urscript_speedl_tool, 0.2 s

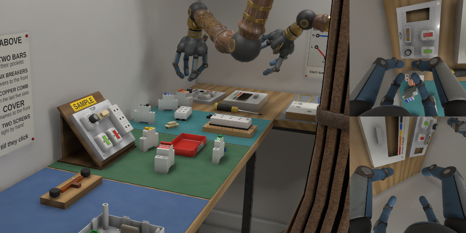R 399 341 2108, -49 69 53, -21 -69 70, 109, tips 0 -64 179, 64 0 179, 0 65 179, -64 0 179. L 71 404 2046, -10 97 22, 96 4 26, 35, tips 0 28 178, 27 0 178, 0 -27 178, -27 0 178. Camera 526, 1 28 96, 100 -3 0

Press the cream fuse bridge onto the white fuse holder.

speedl(in_tool([0.000, 0.000, 0.000, 0.00, 0.00, 0.00]), a=5) # right
rq_move(112) # right
set_thumb([0.000, 0.000, 0.000]) # right
set_index([0.000, 0.000, 0.000]) # right
set_middle([0.000, 0.000, 0.000]) # right
set_ring([0.000, 0.000, 0.000]) # right
speedl(in_tool([-0.137, -0.071, -0.057, 0.20, 0.69, 0.17]), a=5) # left
rq_move(207) # left
set_thumb([0.000, 0.000, 0.000]) # left
set_index([0.000, 0.000, 0.000]) # left
set_middle([0.000, 0.000, 0.000]) # left
set_ring([0.000, 0.000, 0.000]) # left
